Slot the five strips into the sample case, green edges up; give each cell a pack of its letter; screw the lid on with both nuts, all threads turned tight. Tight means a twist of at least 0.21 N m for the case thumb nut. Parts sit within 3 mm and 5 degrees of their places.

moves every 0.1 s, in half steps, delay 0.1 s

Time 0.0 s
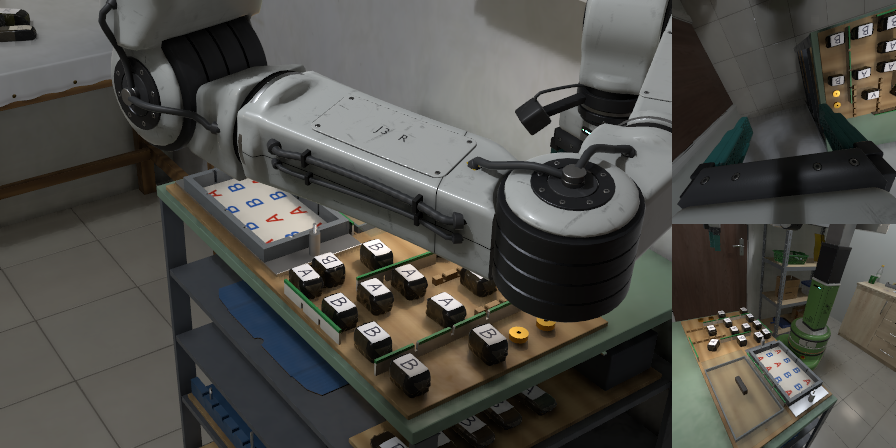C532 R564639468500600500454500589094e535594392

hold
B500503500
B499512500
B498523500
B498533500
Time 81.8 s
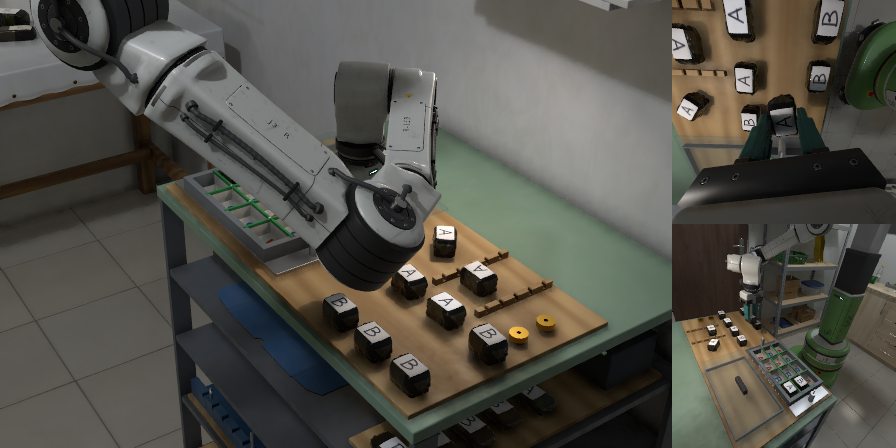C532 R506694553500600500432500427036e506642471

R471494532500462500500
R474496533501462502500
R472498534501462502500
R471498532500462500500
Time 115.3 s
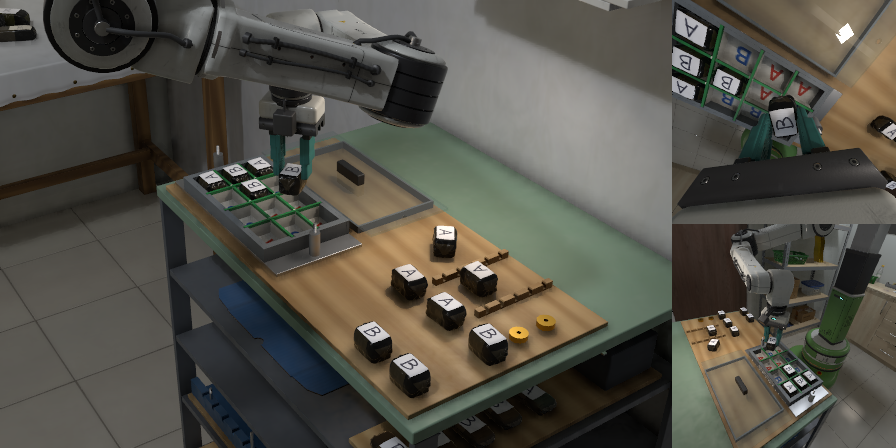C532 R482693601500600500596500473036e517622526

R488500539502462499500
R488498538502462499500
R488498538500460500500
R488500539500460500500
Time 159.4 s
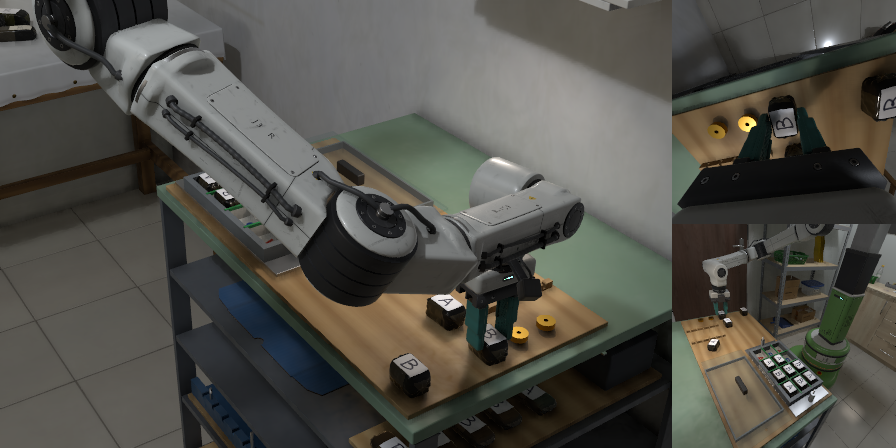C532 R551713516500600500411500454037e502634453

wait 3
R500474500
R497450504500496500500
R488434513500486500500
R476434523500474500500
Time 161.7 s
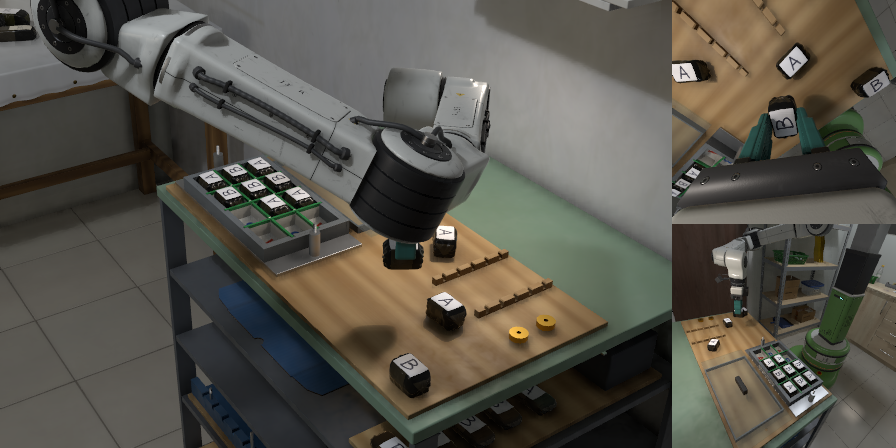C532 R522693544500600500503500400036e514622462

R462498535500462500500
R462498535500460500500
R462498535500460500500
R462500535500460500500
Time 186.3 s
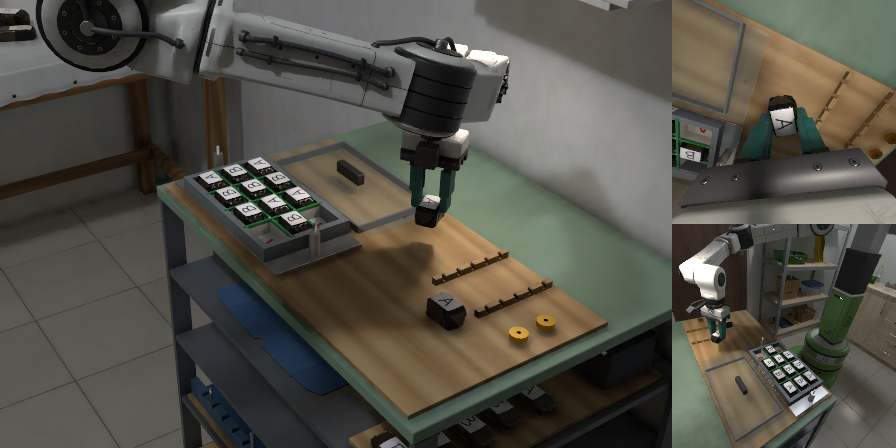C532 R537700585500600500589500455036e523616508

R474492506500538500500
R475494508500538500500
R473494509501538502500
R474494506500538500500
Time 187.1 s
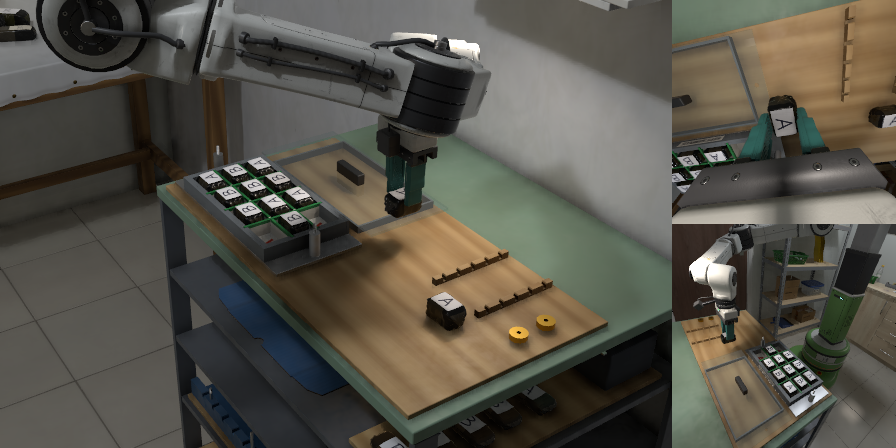C532 R526697588500600500551500414036e523617509

R474498506500538500500
R474498506500538500500
R472498507500538500500
R472498507500538500500
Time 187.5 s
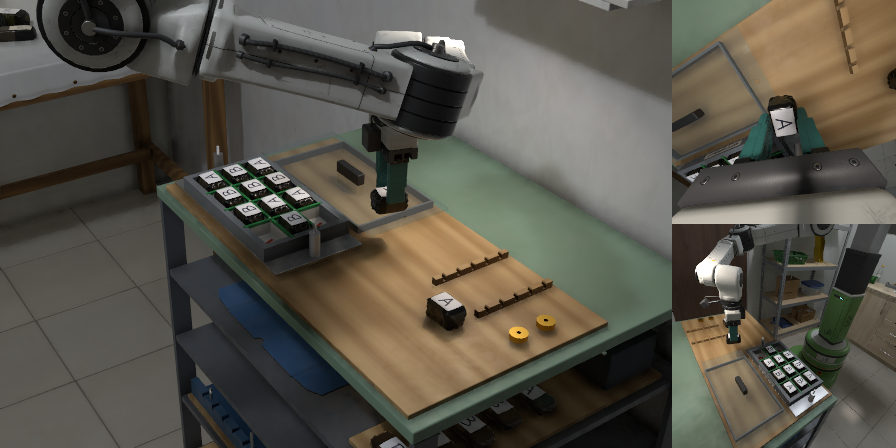C532 R521697590500600500525500403036e522618510

R473500509500538500500
R475500508500538500500
R474500506500538500500e493518504
R474498506500538500500
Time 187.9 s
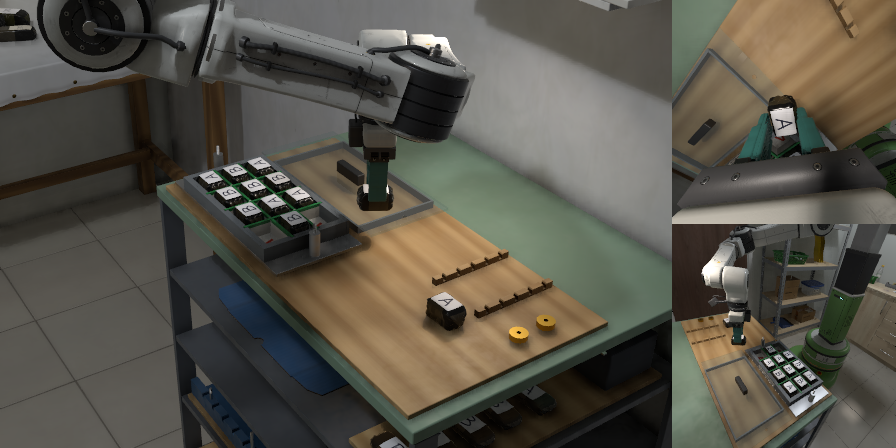C532 R515697592500600500497500400036e522620511

R474500506500540500500
R472498507500540500500
R472498507500538500500
R474498506500538500500
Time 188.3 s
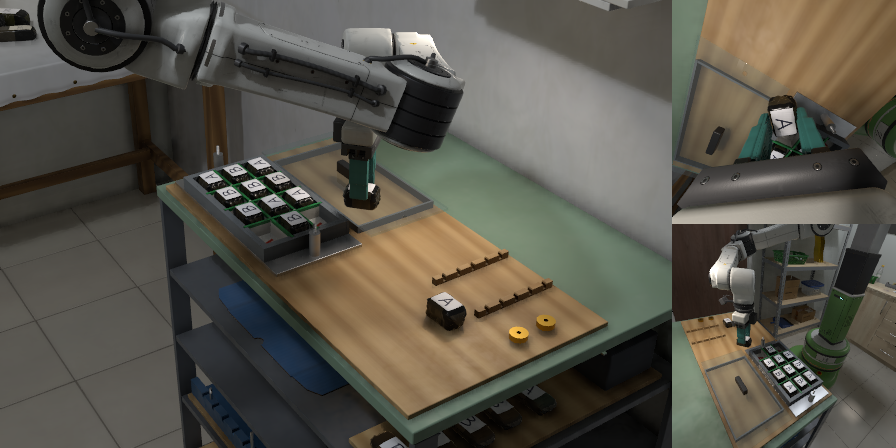C532 R509697593500600500469500405036e520623512

R474500506500538500500
R472500507500538500500
R475500508500538500500
R475498508500538500500
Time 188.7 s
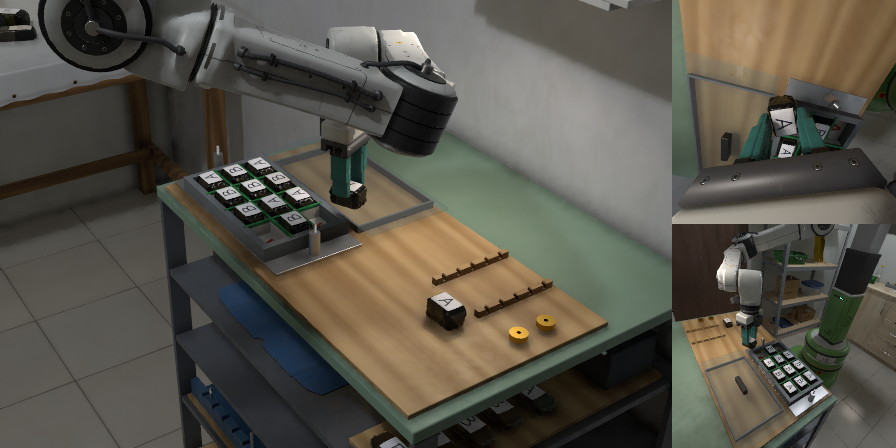C532 R504697595500600500444500417036e519625514

R472500507500538500500
R466500508500538500500
R464502509500538500500
R464512509500528500500
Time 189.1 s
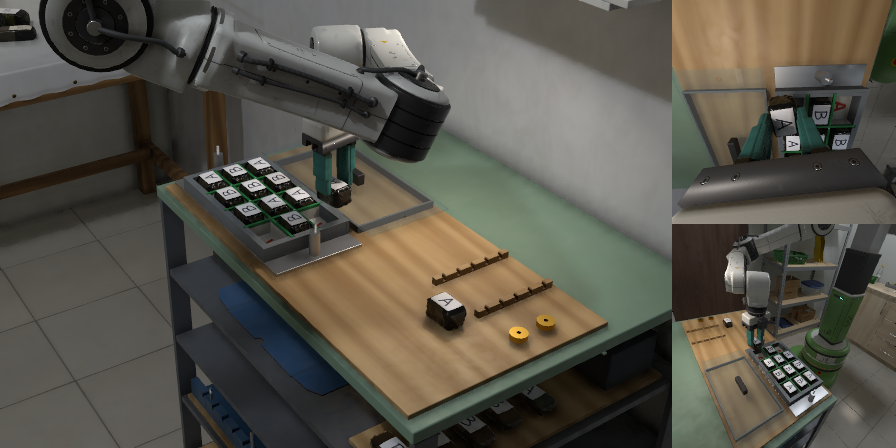C532 R498697597500600500423500436036e517628516

R466522508500518500500
R479518506
R492506502500504500500
hold
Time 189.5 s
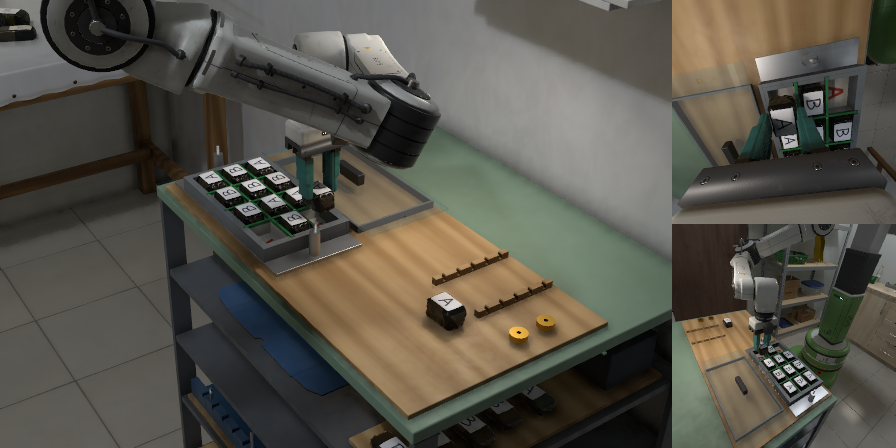C532 R492701598500600500416500446036e515632519

hold
hold
R500508500
R500516500
R501528502
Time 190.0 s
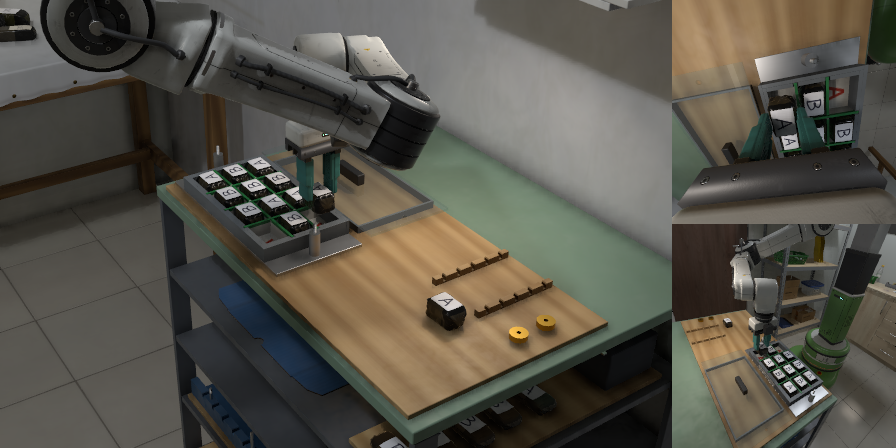C532 R492702598500600500416500446036e515632519

R503536501
R503536501
R500530500
R497520499
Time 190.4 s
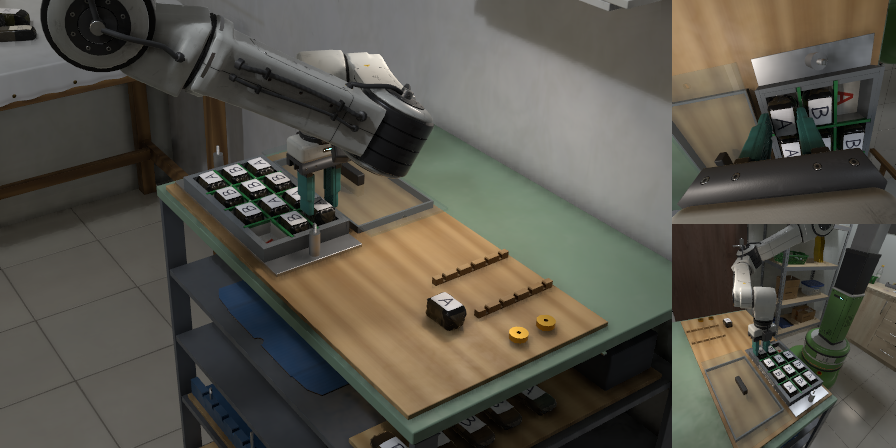C532 R493709598500600500416500446036e513635519

R497510499500500500503
R499502498
hold
hold
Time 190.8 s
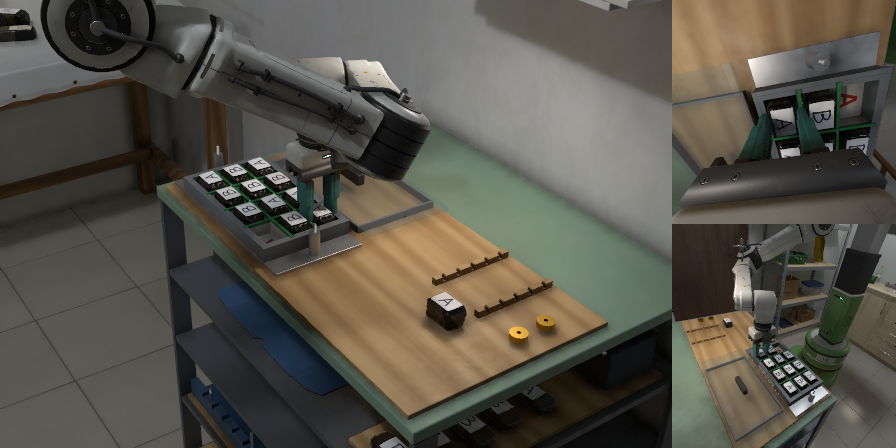C532 R493711598500600500416500446036e512636519

R500500500
hold
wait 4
R500478500
R504456494500500500510
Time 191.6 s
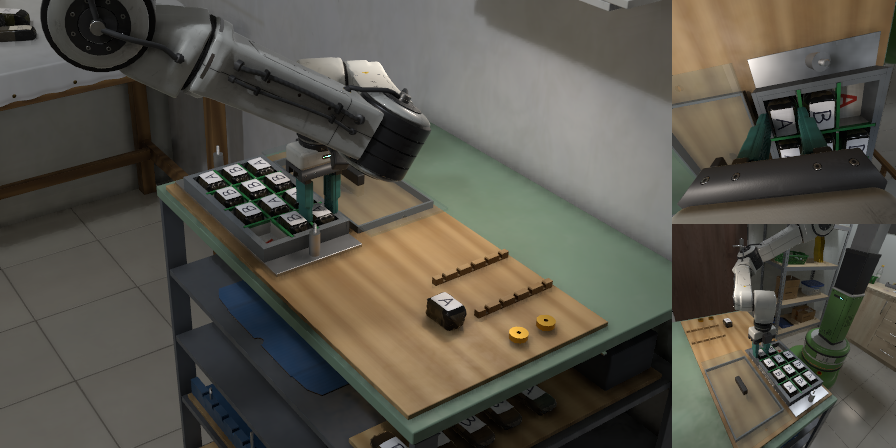C532 R493711598500600500416500446039e512636519

R523444470
R542448445
R556464425500498500500
R562482418
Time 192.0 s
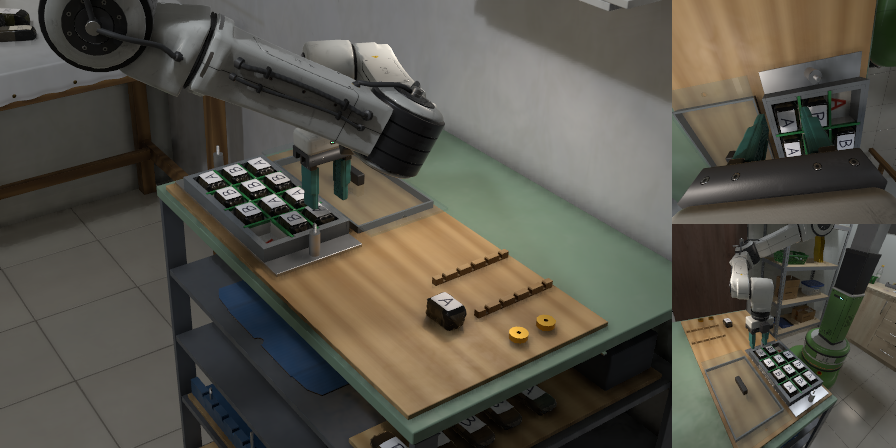C532 R497701592500600500416500446049e516632512

R564494414
R564498414
R564500414
R564500414
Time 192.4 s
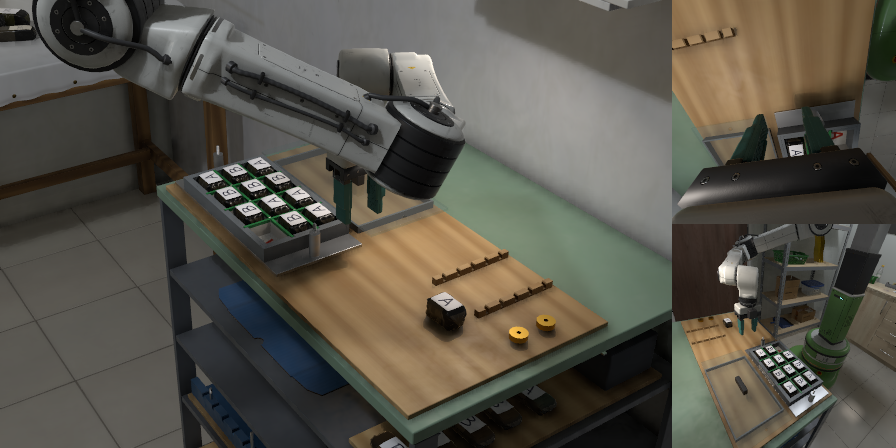C532 R510699575500600500416500446049e519629493

R566498413498498501500
R566500413
R566502413
R563504417
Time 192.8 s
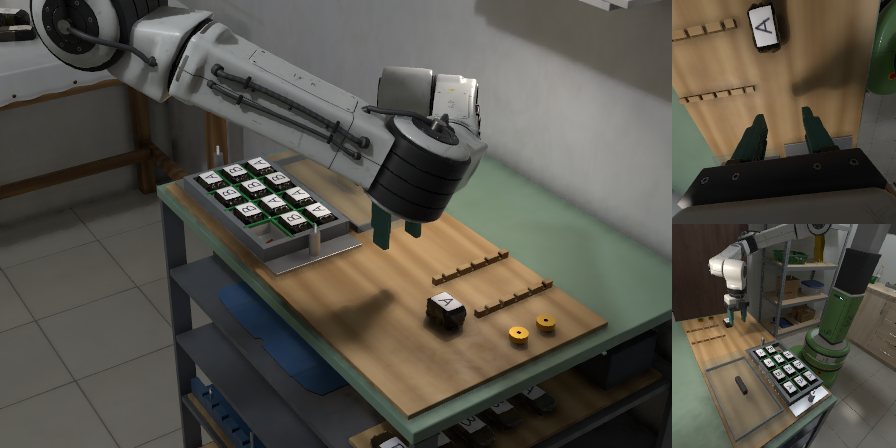C532 R524699556500600500417500445049e517625475

R561516420
R556530425
R537538450
R519536475
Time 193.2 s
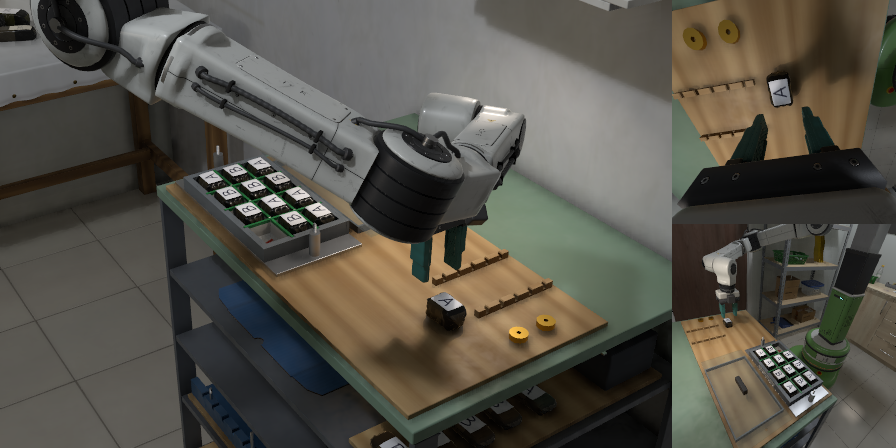C532 R536703539500600500417500445049e513623463

R504524491500498500500
hold
R500500500
hold
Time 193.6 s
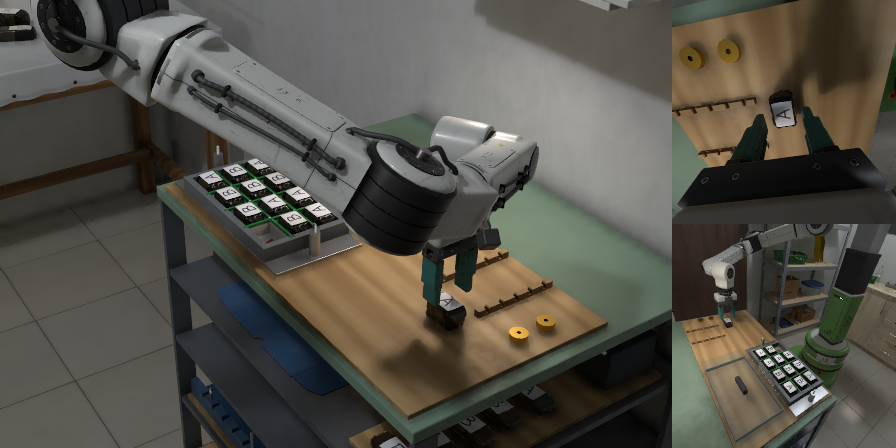C532 R539708536500600500417499444049e512625461

hold
R501510502
R500522500500502500500
R500526500
R502522499
R500514500
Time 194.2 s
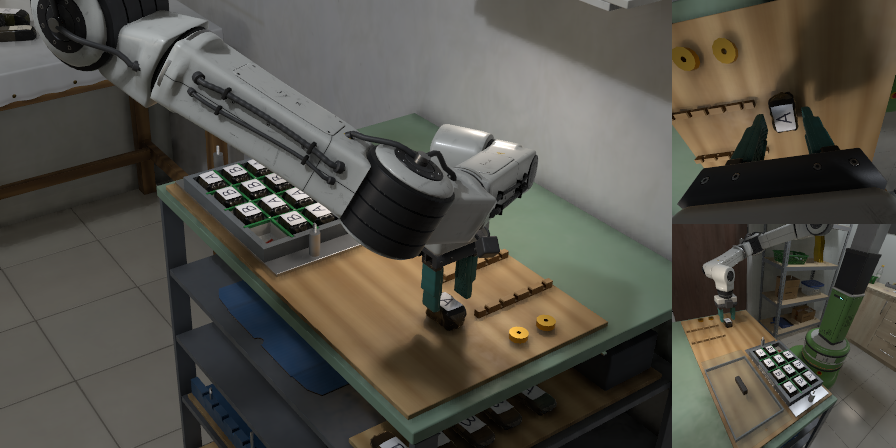C532 R539711536499600500417499445049e511627462

hold
hold
R500500500500500500485
hold
hold
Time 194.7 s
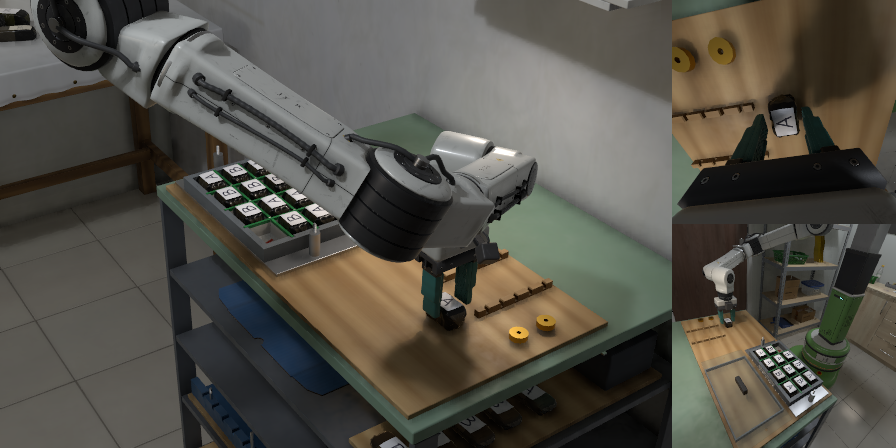C532 R539713536500600500417499445049e511628463

hold
hold
hold
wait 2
R498474501
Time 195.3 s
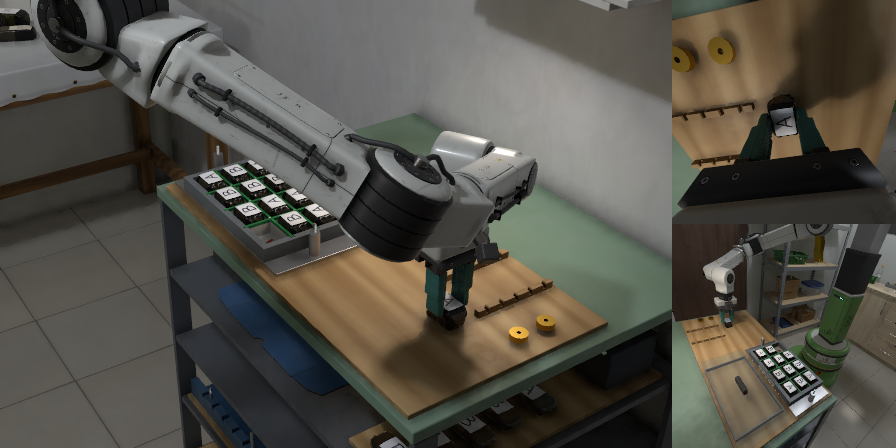C532 R539713536499600500417499445036e511628463

R496450502502496499500
R488438508502484499500
R479442513500472500500
R476456519500464500500
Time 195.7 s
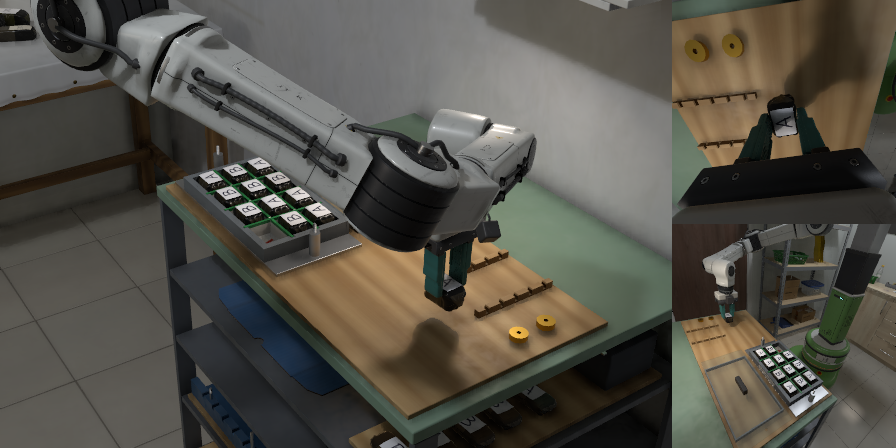C532 R537704537500600501421500439036e512624461

R475470517500460500500
R473478518498458501500e510488511
R472482521498460501500
R472484521500460500500
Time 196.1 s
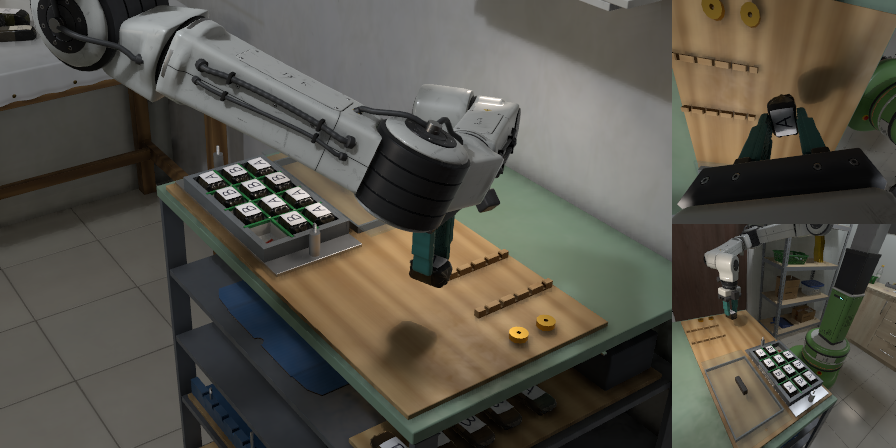C532 R532697541500600500442500418036e515619462

R473486518500460500500
R472488521500460500500
R471492522500460500500
R471492522500460500500
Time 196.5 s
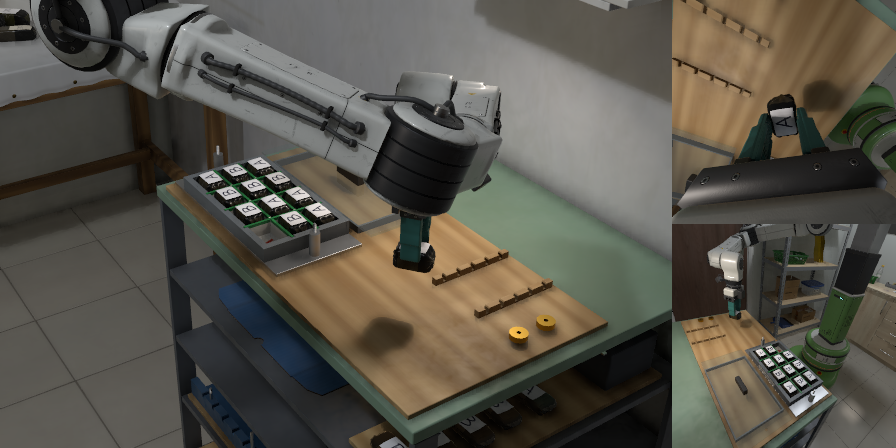C532 R526695545500600500468500405036e517616465

R471492522500462500500
R469494522501460502500
R471496522501460502500
R471496522500460500500
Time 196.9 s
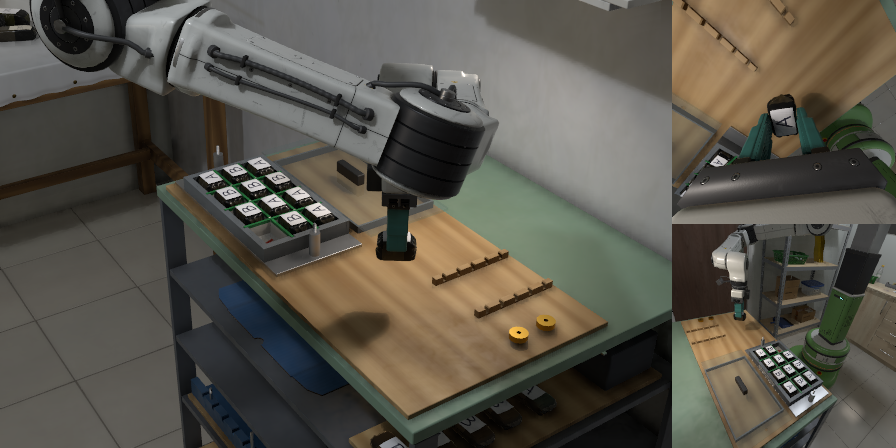C532 R520694550500600500497500400036e519614469

R470496520500460500500
R470496520500460500500
R471498522500462500500
R469498522500462500500
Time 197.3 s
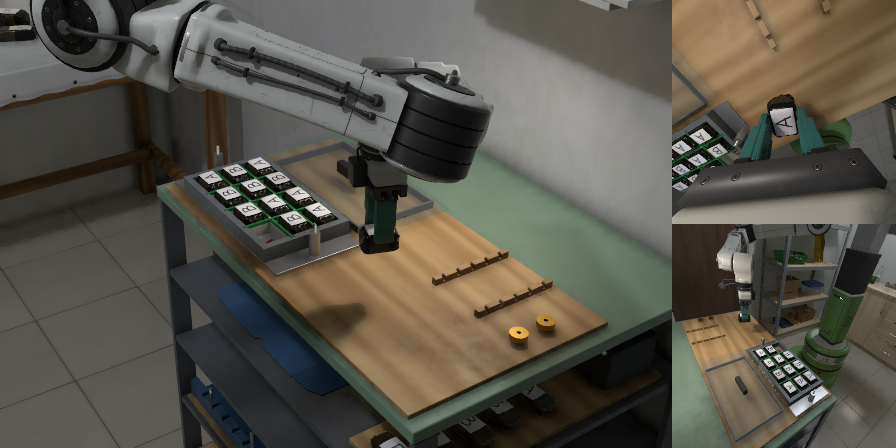C532 R514693554500600500526500403036e521613474

R469498522500460500500
R469498522500460500500
R471500522500460500500
R471500522501460502500
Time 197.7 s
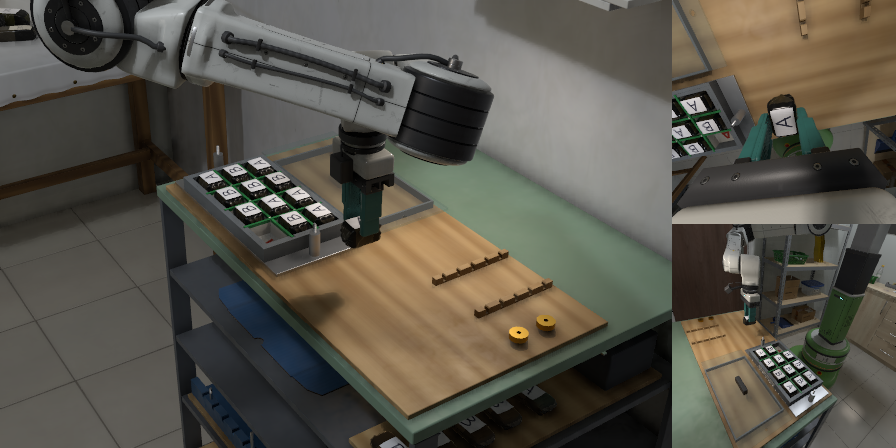C532 R507693559500600500552500415036e523611481

R471498522501460502500
R470498520500460500500
R470498520502460499500
R471500522502460499500
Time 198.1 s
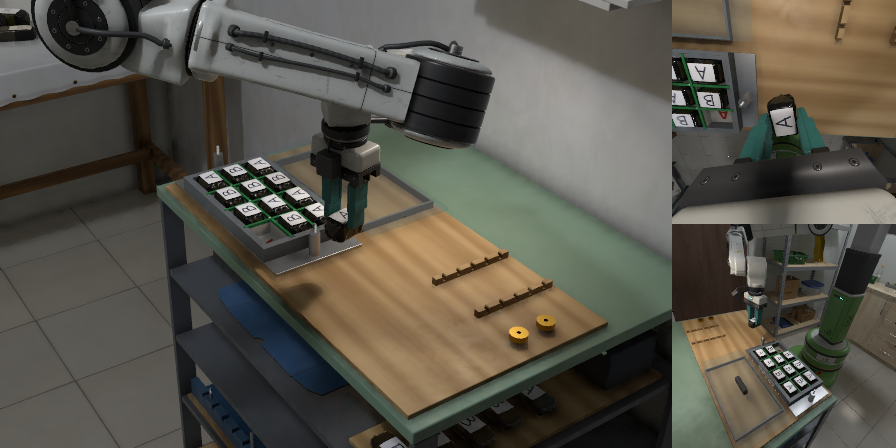C532 R501693563500600500575500434036e525610487

R469500522500460500500
R469500522500462500500
R471498522500462500500
R471498522500460500500
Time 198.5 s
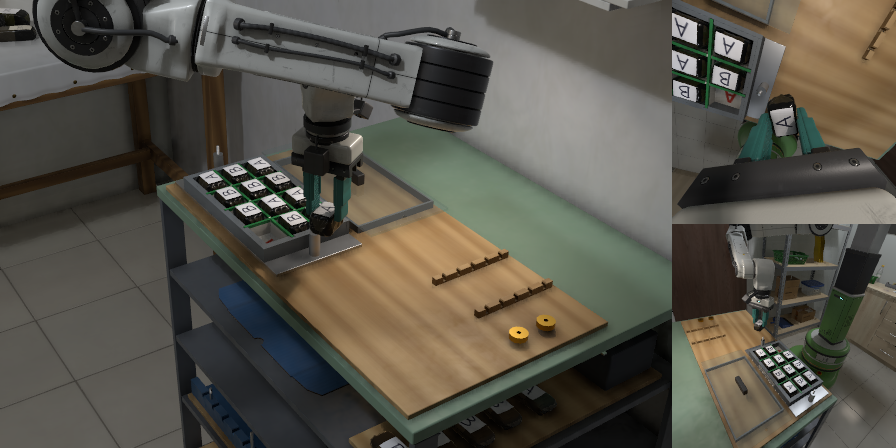C532 R495693568500600500591500458036e526609495

R469498522500460500500
R470500520500460500500
R471500522500460500500
R471500522500460500500
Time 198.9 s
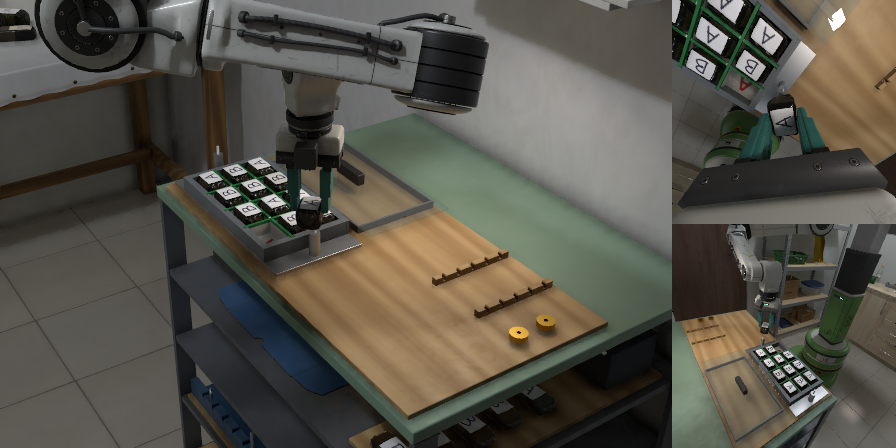C532 R489693573500600500599500487036e526608503

R469498522500460500500
R471500522500460500500
R471500522500462500500e494502537
R471502522500462500500e493506535
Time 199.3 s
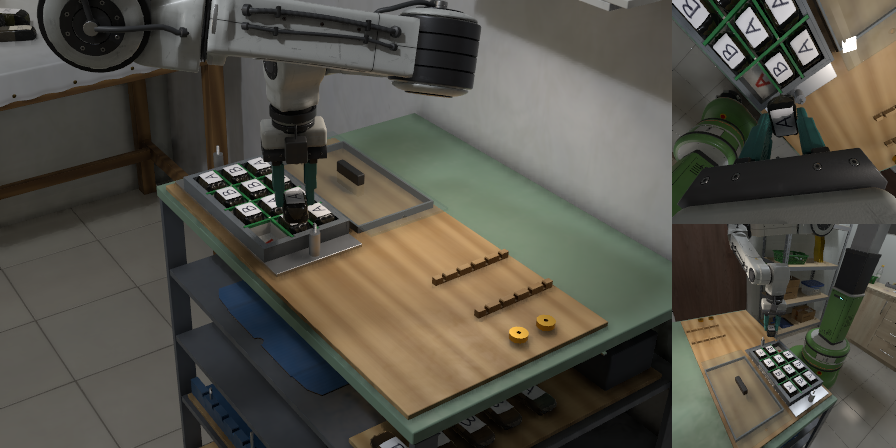C532 R482693577500600500599500516036e525606512

R469504522501460502500
R467510523501460502500
R467518523500462500500
R470530520500470500500
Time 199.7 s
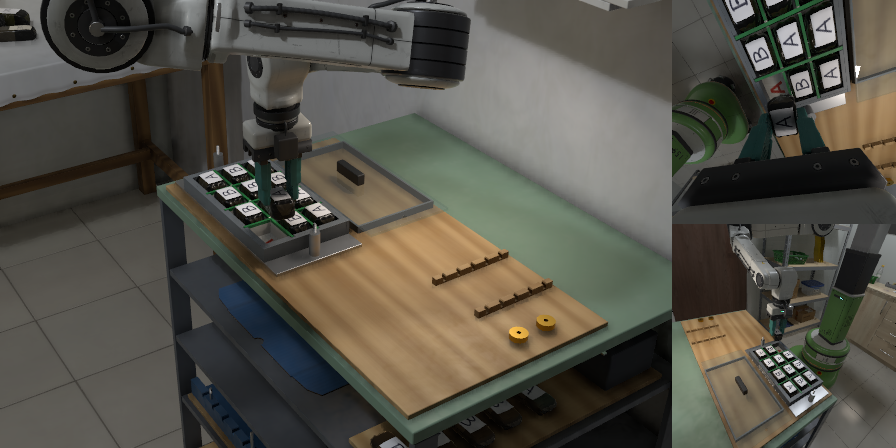C532 R476695582500600500590500543036e524607519

R479538515500482500500
R488528508500492500500
hold
hold
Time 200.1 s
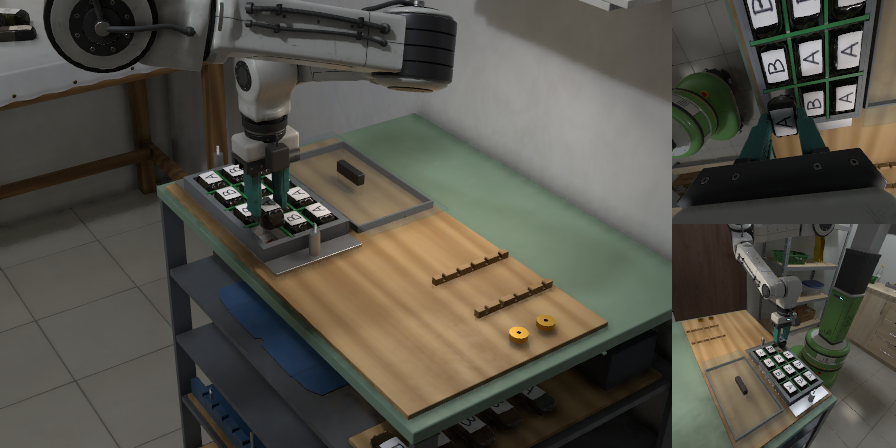C532 R472701585500600500584500554036e521611526

hold
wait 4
R499506498
R499516498
R499530498
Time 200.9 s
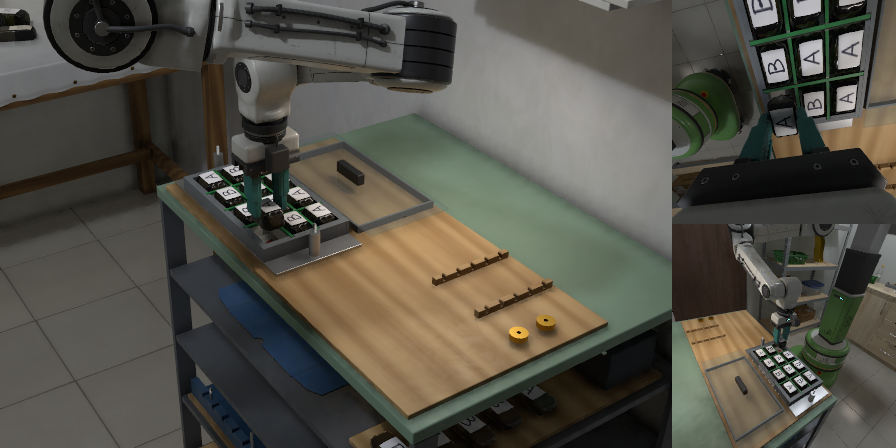C532 R472702585500600500584500554036e521611526

R497536499
R497536499
R500530500
R502520499
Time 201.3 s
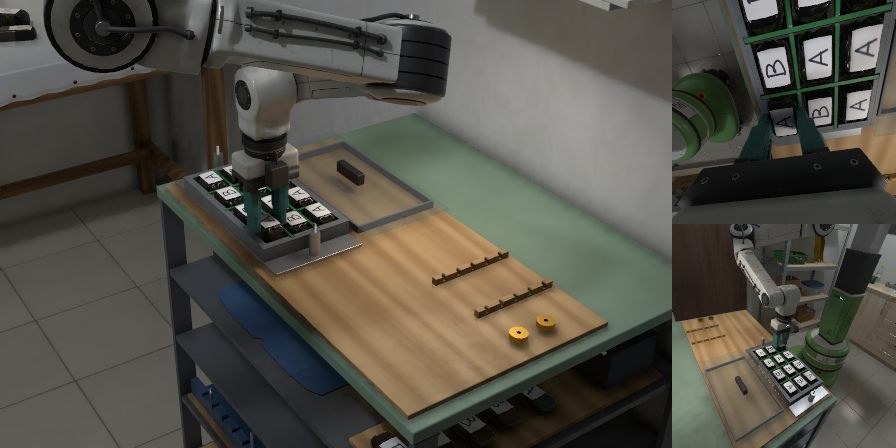C532 R472709585500600500584500554036e519616527

R500510500500500500503
hold
hold
hold
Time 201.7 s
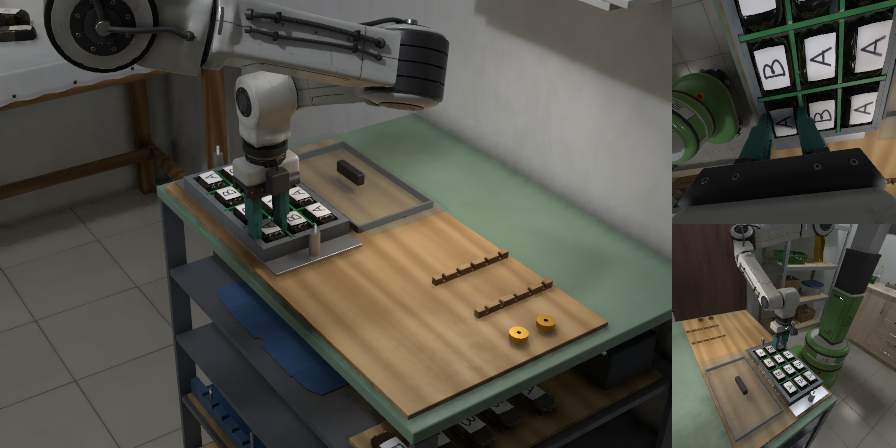C532 R472711585500600500584500554036e519617527

hold
hold
hold
R502478504
R508456512500500500493
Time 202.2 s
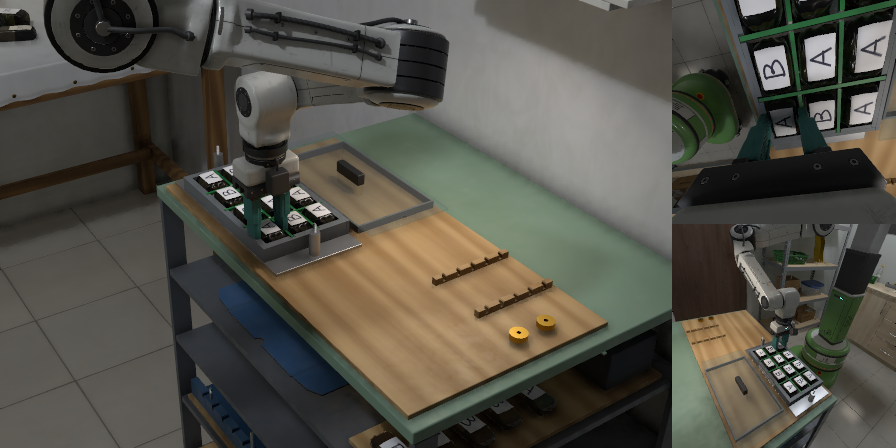C532 R472711585500600500584500554039e519617527

R527456540
R547470571
R557486588
R560494593
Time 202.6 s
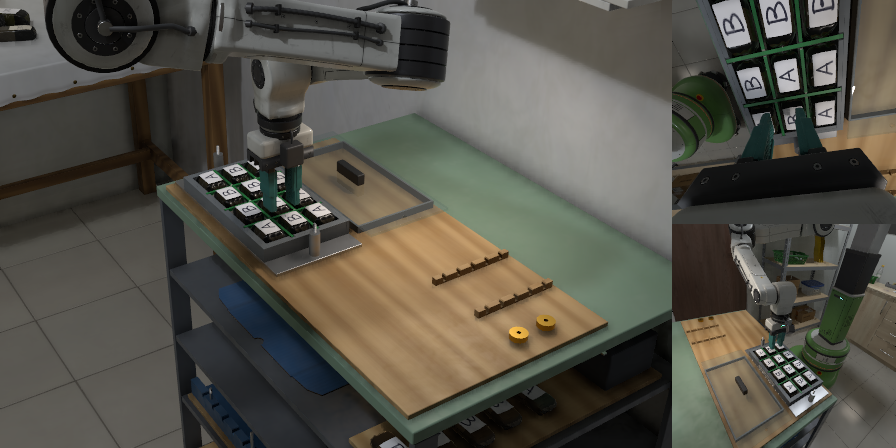C532 R479703595500600499584501554032e519612530

R561498595
R563500594
R562500592
R560500593
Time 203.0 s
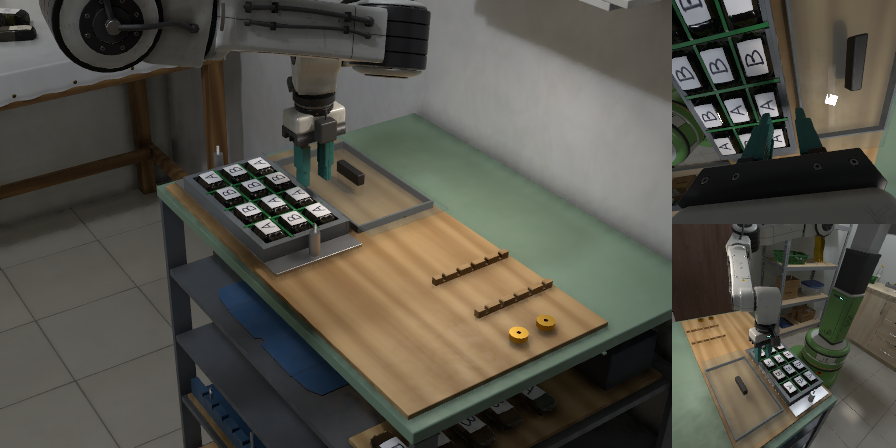C532 R492703615499600499584501554032e515613540

R560500593
R557504588
R544512565
R528520542
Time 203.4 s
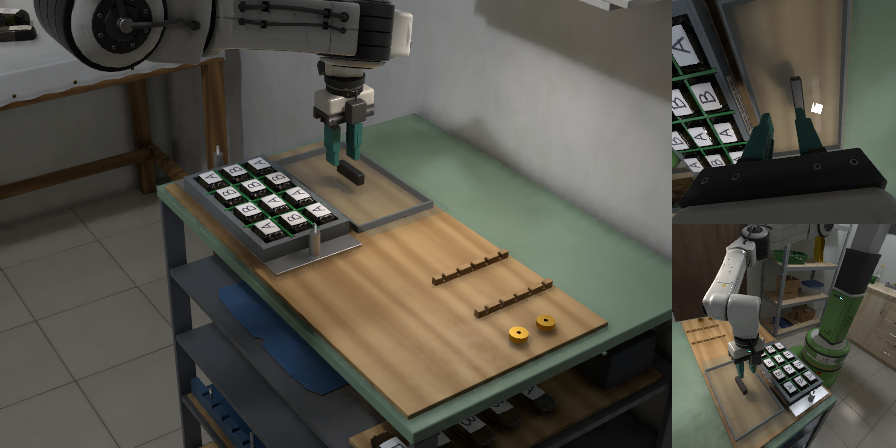C532 R505704633499600499584501554032e504615555

R514516520
hold
hold
hold
